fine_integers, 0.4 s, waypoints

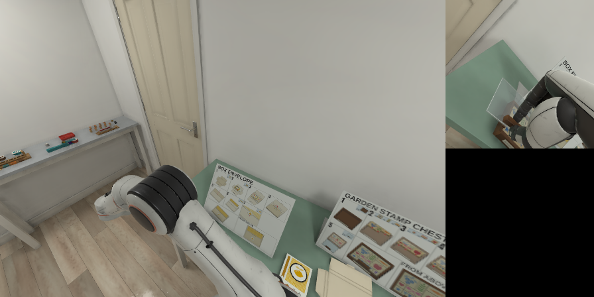R 560 238 118, -9 -30 -95, 59 -78 19, 0, tips 20 50 176, 23 79 178, 9 64 89, -14 61 80, -31 59 72. Base. Camera 26 133 844, 78 -24 -57, -29 -96 0
56033,23774,11795,27317,8792,-2585,0,2033,5036,17624,2286,7889,17809,947,6396,8932,-1409,6053,7967,-3106,5917,7234,0,0,0

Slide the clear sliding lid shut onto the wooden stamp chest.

43567,26913,7408,28170,6595,-2895,0,2324,6518,17156,2525,6428,17265,941,6397,8919,-1428,6091,7938,-3053,5914,7234,13,-6,-1
